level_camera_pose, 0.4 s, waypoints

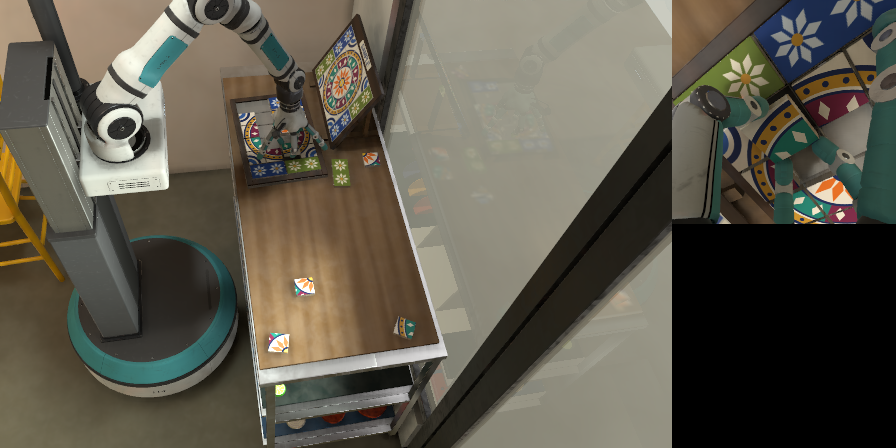R -13 1482 1251, 4 99 -16, -24 16 96, 54, tips 0 -35 146, 99 -33 140, 21 29 147, -21 28 146, -101 -32 139. Base. Camera 1539, 7 83 55, 100 -9 0
R497871563504599484476516596054t500500500i500500500m500500500r500500500l500500500 B500500500

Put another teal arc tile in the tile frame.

R497872563504599484476516596039t500503498i500500499m499497499r501496499l499500499
